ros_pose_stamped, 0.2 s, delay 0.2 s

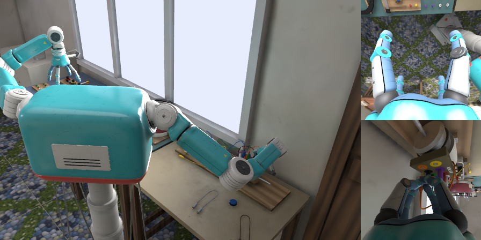R 244 -705 169, 65 8 -76, 37 83 41, 2, tips 0 -1 120, 7 0 123, 0 15 120, -12 0 120. L 406 259 474, 1 0 -100, 0 -100 0, 126, tips 0 73 123, 73 0 123, 0 -73 123, -73 0 123. Base. Camera -930 -368 1046, 86 4 -50, 5 -100 2
right_pose: {position: {x: 0.2436, y: -0.7051, z: 0.1686}, orientation: {x: 0.255, y: 0.902, z: 0.136, w: 0.321}}
right_gripper: {position: 0.0018}
right_thumb: {thumb_x: 0.0000, thumb_y: -0.0006, thumb_z: 0.1200}
right_index: {index_x: 0.0067, index_y: 0.0000, index_z: 0.1227}
right_middle: {middle_x: 0.0000, middle_y: 0.0145, middle_z: 0.1204}
right_ring: {ring_x: -0.0124, ring_y: 0.0000, ring_z: 0.1199}
left_pose: {position: {x: 0.4060, y: 0.2592, z: 0.4741}, orientation: {x: 1.000, y: 0.000, z: 0.003, w: 0.000}}
left_gripper: {position: 0.1261}
left_thumb: {thumb_x: 0.0000, thumb_y: 0.0727, thumb_z: 0.1231}
left_index: {index_x: 0.0728, index_y: 0.0000, index_z: 0.1231}
left_middle: {middle_x: 0.0000, middle_y: -0.0728, middle_z: 0.1231}
left_ring: {ring_x: -0.0728, ring_y: 0.0000, ring_z: 0.1231}
base: {forward: 0.0000, left: 0.0000, turn_left: 0.000}

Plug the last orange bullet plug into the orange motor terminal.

right_pose: {position: {x: 0.2426, y: -0.7054, z: 0.1559}, orientation: {x: 0.239, y: 0.906, z: 0.133, w: 0.324}}
right_gripper: {position: 0.0000}
right_thumb: {thumb_x: 0.0000, thumb_y: 0.0173, thumb_z: 0.1051}
right_index: {index_x: -0.0262, index_y: 0.0000, index_z: 0.0937}
right_middle: {middle_x: 0.0000, middle_y: -0.0125, middle_z: 0.1013}
right_ring: {ring_x: 0.0125, ring_y: 0.0000, ring_z: 0.1010}
left_pose: {position: {x: 0.4061, y: 0.2591, z: 0.4741}, orientation: {x: 1.000, y: 0.000, z: 0.002, w: 0.000}}
